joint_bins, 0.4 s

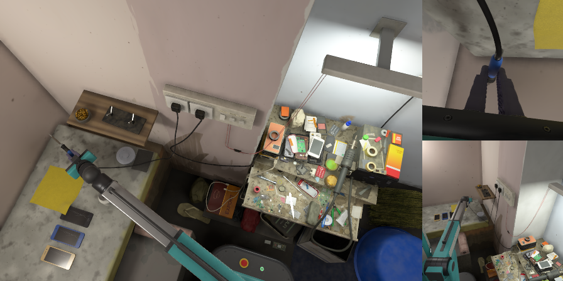R joints -71 91 311 -5 -35 5, 414 988 659, 33 76 -56, -93 38 -2, 15. Torso joints 282. Camera 134 214 2075, 36 11 -93, 30 -96 0

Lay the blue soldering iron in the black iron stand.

134 147 88 147 113 92 0 128
